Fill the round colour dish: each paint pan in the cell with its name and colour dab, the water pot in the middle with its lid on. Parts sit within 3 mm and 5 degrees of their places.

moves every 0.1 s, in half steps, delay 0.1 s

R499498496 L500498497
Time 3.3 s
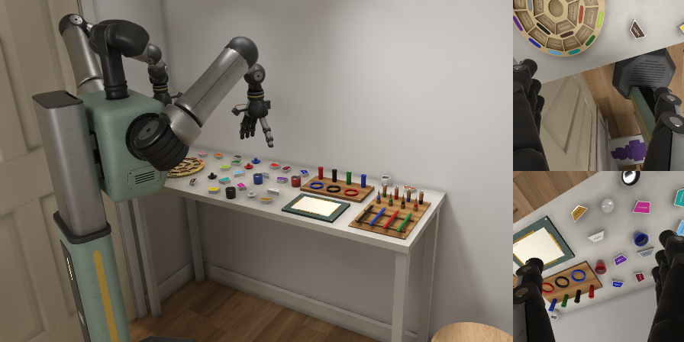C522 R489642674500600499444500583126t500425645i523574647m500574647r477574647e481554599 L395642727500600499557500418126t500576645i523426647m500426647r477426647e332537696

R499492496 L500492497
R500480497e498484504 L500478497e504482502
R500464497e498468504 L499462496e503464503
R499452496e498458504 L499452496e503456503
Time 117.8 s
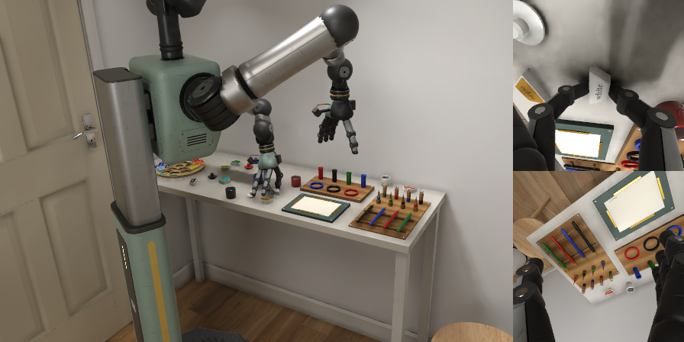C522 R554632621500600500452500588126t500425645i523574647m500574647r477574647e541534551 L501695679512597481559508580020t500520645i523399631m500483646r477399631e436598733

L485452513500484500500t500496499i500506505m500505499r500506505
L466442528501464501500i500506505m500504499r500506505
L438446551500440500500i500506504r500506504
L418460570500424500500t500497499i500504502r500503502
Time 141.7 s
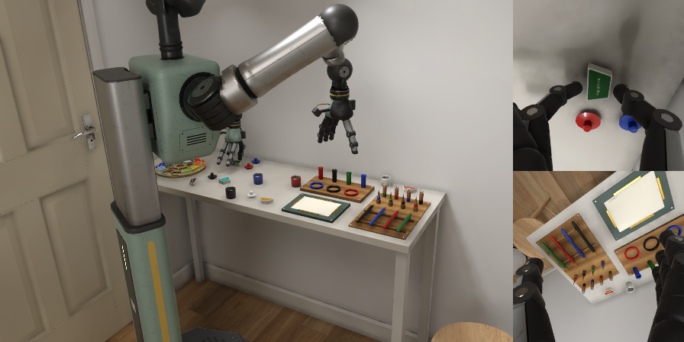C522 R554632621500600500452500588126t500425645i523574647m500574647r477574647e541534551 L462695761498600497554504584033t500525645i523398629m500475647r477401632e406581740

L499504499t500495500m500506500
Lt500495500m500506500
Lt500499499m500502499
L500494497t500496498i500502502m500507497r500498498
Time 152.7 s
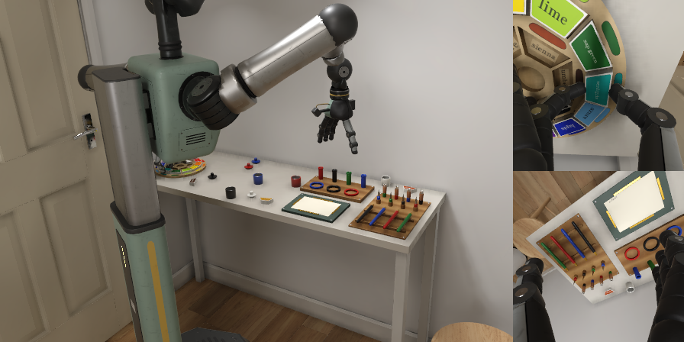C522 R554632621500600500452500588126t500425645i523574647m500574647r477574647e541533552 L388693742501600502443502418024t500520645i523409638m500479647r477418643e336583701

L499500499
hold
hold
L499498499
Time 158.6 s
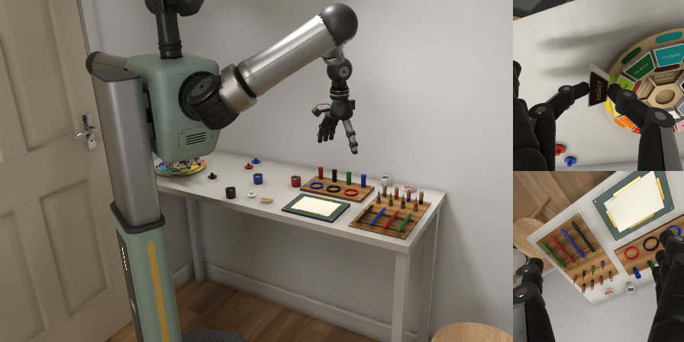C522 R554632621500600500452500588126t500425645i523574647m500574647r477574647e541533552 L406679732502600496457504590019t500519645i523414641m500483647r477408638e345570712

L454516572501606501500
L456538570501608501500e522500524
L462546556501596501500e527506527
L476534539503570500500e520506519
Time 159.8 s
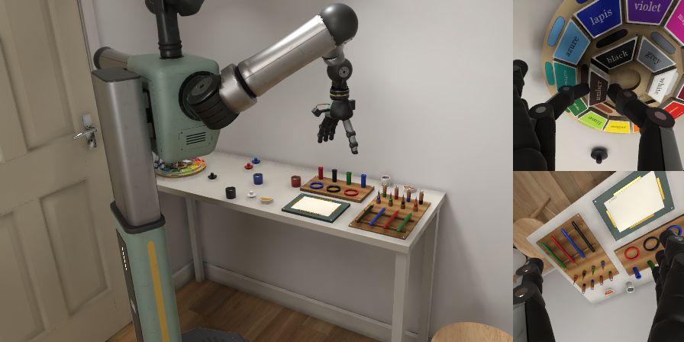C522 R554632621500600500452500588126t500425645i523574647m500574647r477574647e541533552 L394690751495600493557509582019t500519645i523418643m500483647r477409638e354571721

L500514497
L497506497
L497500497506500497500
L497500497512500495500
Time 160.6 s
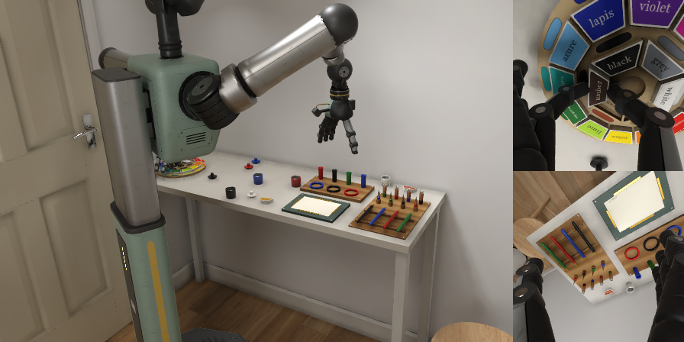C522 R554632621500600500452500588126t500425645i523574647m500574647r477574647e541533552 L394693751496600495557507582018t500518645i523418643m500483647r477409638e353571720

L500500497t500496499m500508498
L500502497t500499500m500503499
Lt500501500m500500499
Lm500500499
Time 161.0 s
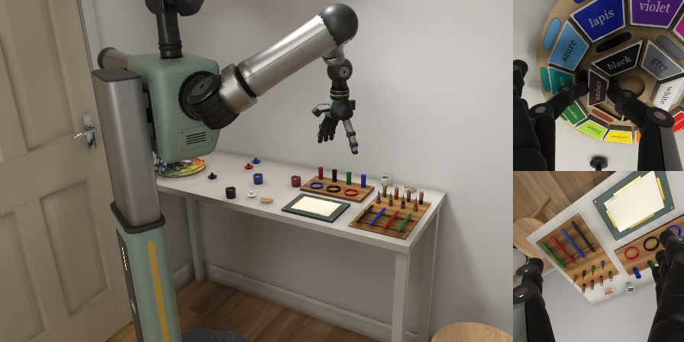C522 R554632621500600500452500588126t500425645i523574647m500574647r477574647e541533552 L394693751496600495557506582019t500518645i523418643m500481647r477409638e353571720

L500500500t500502500m500500499
L501496501t500503500
L501484501t500505500m500498500
L504472496500502500500t500508500i500493496m500494500r500496497
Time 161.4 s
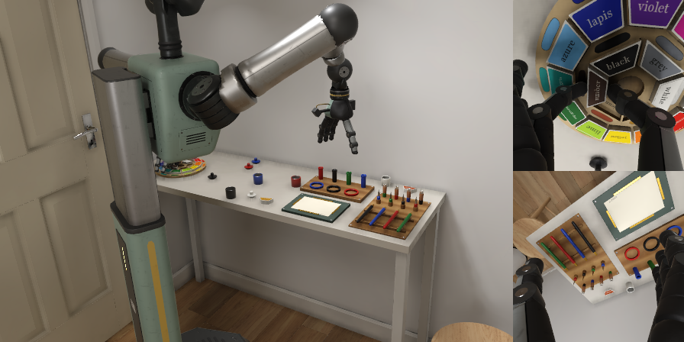C522 R554632621500600500452500588126t500425645i523574647m500574647r477574647e541533552 L394693752496600495557507582022t500520645i523418643m500480647r477409638e353570720

L516464482500516500500t500506500i500488493m500495500r500493495
L530462465500532500500i500487492r500491493
L557470440500552500500i500489493r500494495
L580482422500568500500i500491493e519510518
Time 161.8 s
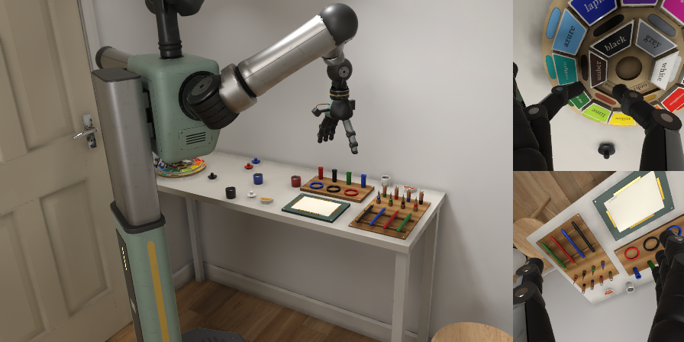C522 R554632621500600500452500588126t500425645i523574647m500574647r477574647e541533552 L399685747495600496570506571033t500526645i523407636m500475647r477402633e352569719

L590492412501574499500i500493494r500496497e533522527
L593498409501576499500i500495496
L593500407500576500500
L593498407500574500500
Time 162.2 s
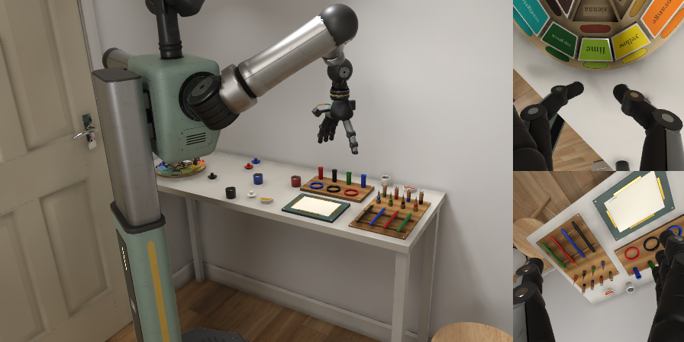C522 R554632621500600500452500588126t500425645i523574647m500574647r477574647e541533552 L419684728495600499597506522034t500526645i523398629m500475647r477399630e362574727

L594498404499574499500r500498498
L593498407499574499500
L593498407499576499500e633548539
L592500405500574500500e646546532
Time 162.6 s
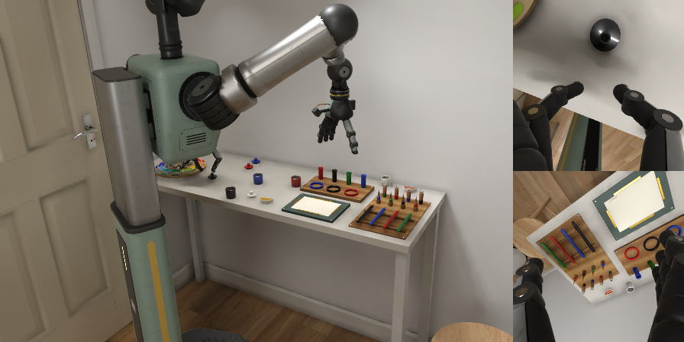C522 R554632621500600500452500588126t500425645i523574647m500574647r477574647e541533552 L440684709496600502594505466034t500526645i523397629m500475647r477399631e386584737

L595498405499574499500e665530517
L592498405499574499500e677500504
L594496404499576499500e689474487
L592498405499574499500e686464463
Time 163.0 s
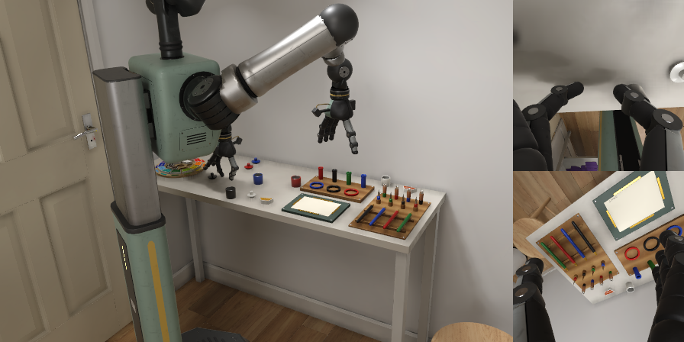C522 R554632621500600500452500588126t500425645i523574647m500574647r477574647e541533552 L460684689498600503560504420034t500526645i523397629m500475647r477399631e424585738

L592500408500574500500e667476448
L591504406500576500500e644494439
L585514409499574499500e618510433
L580522416499572499500
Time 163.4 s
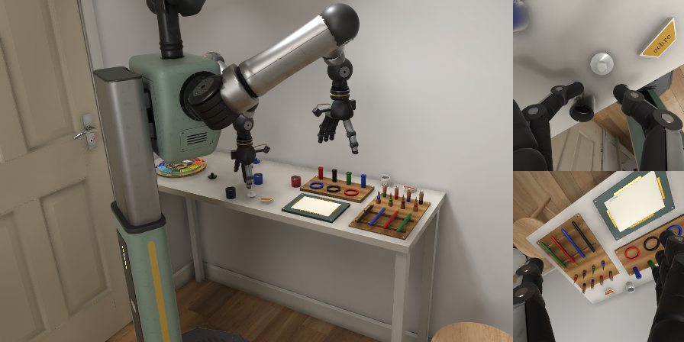C522 R555632621500600500452500588126t500425645i523574647m500574647r477574647e541533552 L480685670500600504508504400034t500526645i523397629m500475647r477399631e457583725

L558520439499556499500
L536514462499538499500
L515506484499518499500
L502502496499506499500
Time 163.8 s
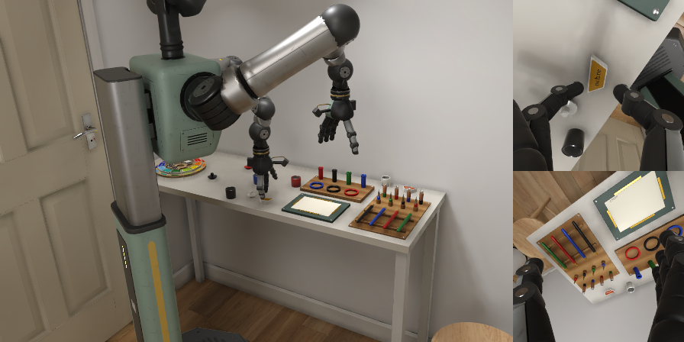C522 R555632621500600500452500588126t500425645i523574647m500574647r477574647e541533552 L492689658501600504471504404034t500526645i523397629m500475647r477399631e467585717

hold
hold
hold
hold
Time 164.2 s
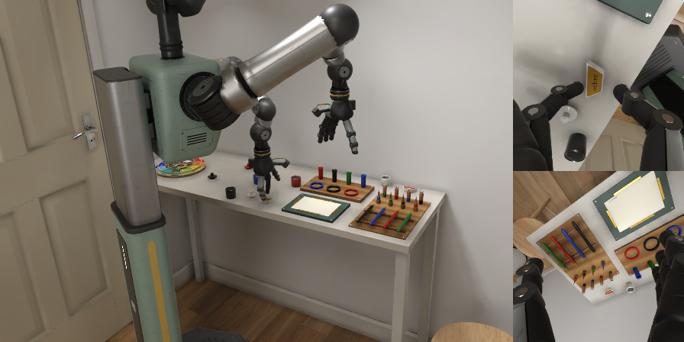C522 R555632621500600500452500588126t500425645i523574647m500574647r477574647e541533552 L492689658502600503470503405034t500526645i523397629m500475647r477399631e467586717

hold
L499498501
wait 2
L497500500
hold
L497510503t500497500m500504500r500498498
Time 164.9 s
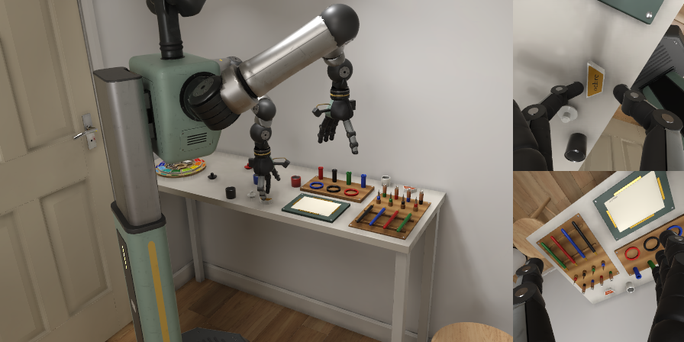C522 R555632621500600500452500588126t500425645i523574647m500574647r477574647e541533552 L492689658502600503470503405034t500526645i523397629m500475647r477399631e467586717

L495526507501500501500t500495500m500505500
L497532508m500505500
L498522504t500496500m500505500
L499510501t500496500m500505500
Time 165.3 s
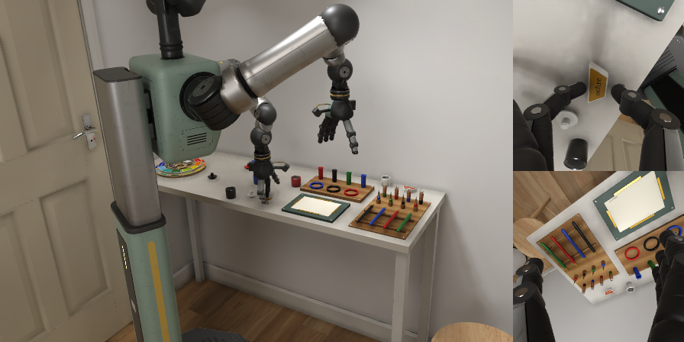C522 R555632621500600500452500588126t500425645i523574647m500574647r477574647e541533552 L492695660501600504470504405025t500523645i523397629m500480647r477400631e466589717

Lt500496500m500505500
L499498499t500496500m500505500
Lt500498499m500504498r500498498
L499490499t500496498i500503503m500509496r500501501
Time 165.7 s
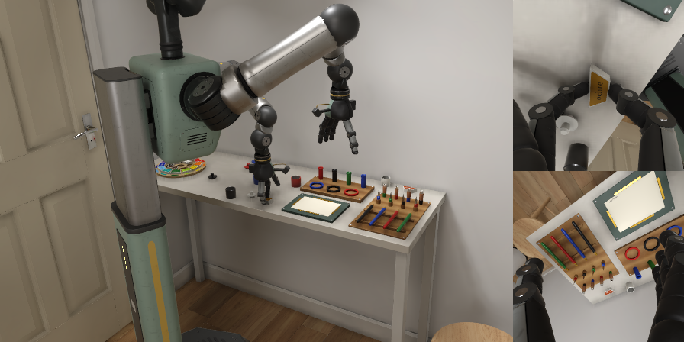C522 R554632621500600500452500588126t500425645i523574647m500574647r477574647e541533552 L492695660501600504470504405020t500520645i523397629m500483647r477400632e466589717

L499478499i500506505r500504503
L493464507500488500500t500494498i500508506m500509497r500505504
L482450519500466500500i500506505m500508498r500505504e482462522
L467450535500440500500i500506505r500506505e470446533
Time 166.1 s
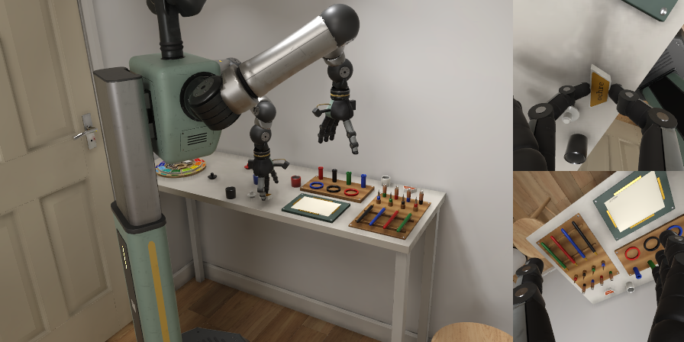C522 R555632621500600500452500588126t500425645i523574647m500574647r477574647e541533552 L490688662501600504481504402019t500520644i523405635m500484646r477405635e464584720

L451464556500414500500i500507505e446462544
L439480572500398500500i500504503r500502502e417488557
L436492578500394500500e404496558
L434498579499392501500i500501501
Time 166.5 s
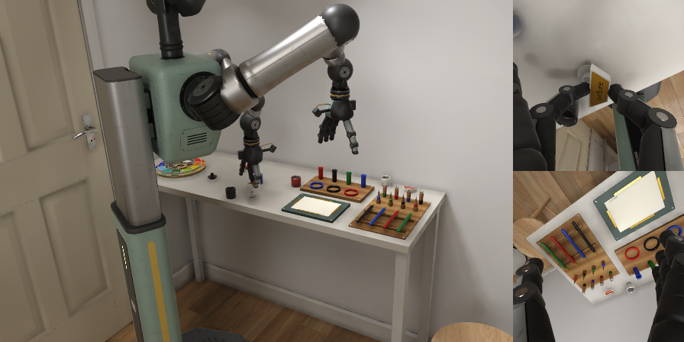C522 R554632621500600500452500588126t500425645i523574647m500574647r477574647e541533552 L479683676499600503550503413019t500520644i523409639m500484647r477409639e448579731

L434500579500392500500i500500499
L434500576501392501500
L434498576501392501500
L434498576500392500500
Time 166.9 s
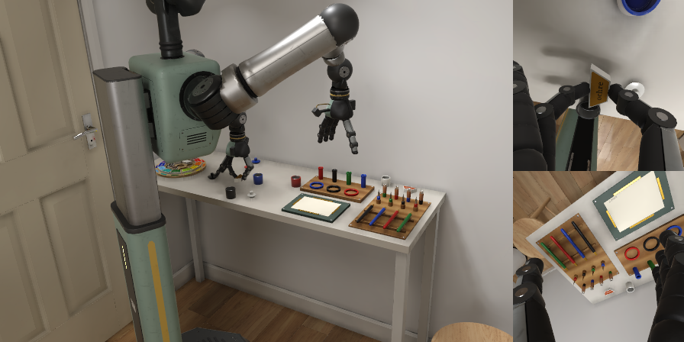C522 R554632621500600500452500588126t500425645i523574647m500574647r477574647e541533552 L464683692497600501597504477019t500520644i523413641m500484647r477410639e421580739

L434498576500392500500e372496508
L434498576501394501500
L436498578501394501500
L437498576500394500500
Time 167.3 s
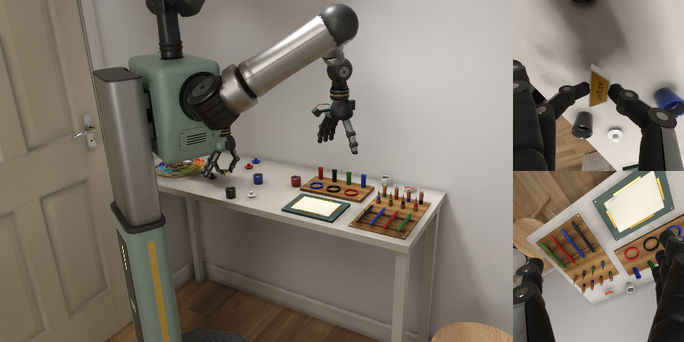C522 R554632621500600500452500588126t500425645i523574647m500574647r477574647e541533552 L450683709497600498584504555019t500520644i523414642m500484647r477410639e393579739

L436498575501394499500
L434498573501396501500
L433498575501394501500
L434498576500392500500
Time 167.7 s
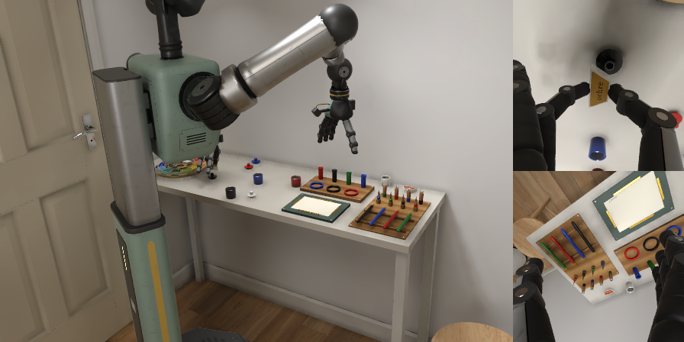C522 R554632621500600500452500588126t500425645i523574647m500574647r477574647e541533552 L436683726499600497519503598019t500520644i523414642m500484647r477410639e371579732

L434496576501392499500
L436498572500396500500e448502466
L436498572500396500500e453504470
L436498572500394500500e463502474
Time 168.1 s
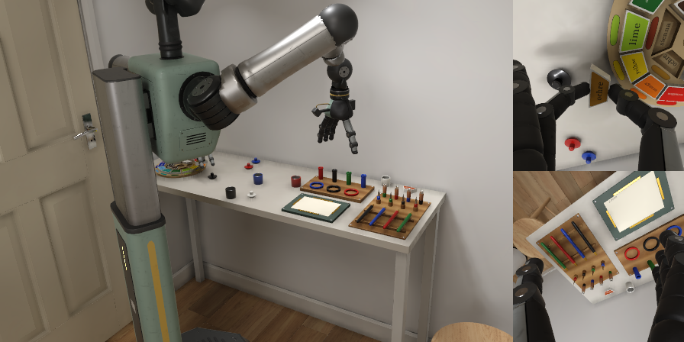C522 R554632621500600500452500588126t500425645i523574647m500574647r477574647e541533552 L422683743502600497442504581019t500520644i523414642m500484647r477410639e358579724

L434502573501392501500e473504479
L446510563501402501500
L458520549500416500500
L470524530500442500500
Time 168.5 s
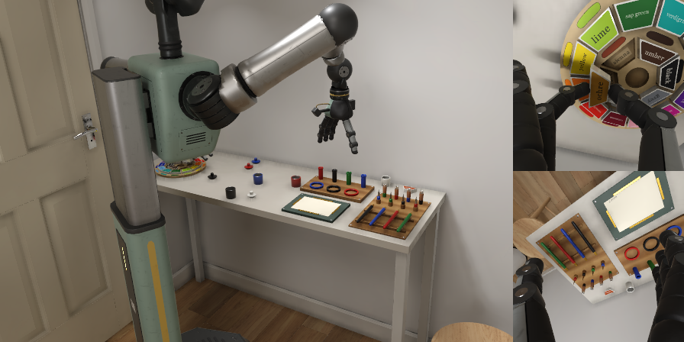C522 R554632621500600500452500588126t500425645i523574647m500574647r477574647e541533552 L410686757503600498402503521019t500520644i523414642m500484647r477410639e354579721

L485518513503472500500
L497508500503492500500
L499502496
L500498497
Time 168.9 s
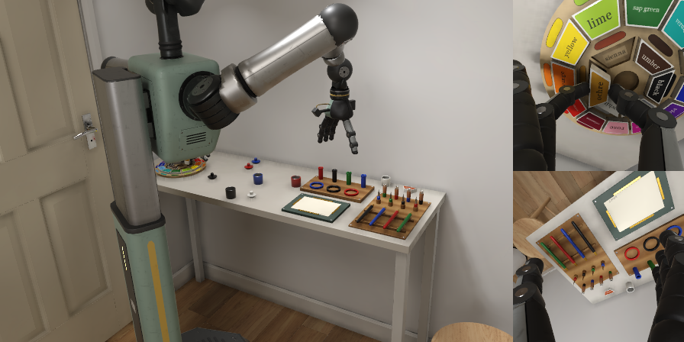C522 R554632621500600500452500588126t500425645i523574647m500574647r477574647e541533552 L408689759503600500400503508019t500520644i523414642m500484647r477410639e354579721

hold
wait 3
L502496496
L502496496499500499500
hold
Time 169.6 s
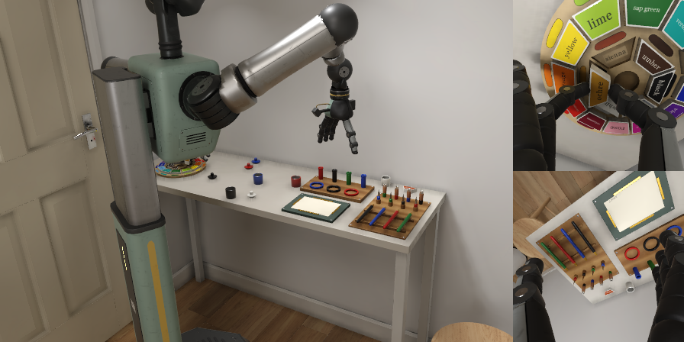C522 R554632621500600500452500588126t500425645i523574647m500574647r477574647e541533552 L409689758503600500400503508019t500520644i523414642m500484647r477410639e354579721

hold
L500508500501500489500
L500516503500500479500
L497514503498500483500
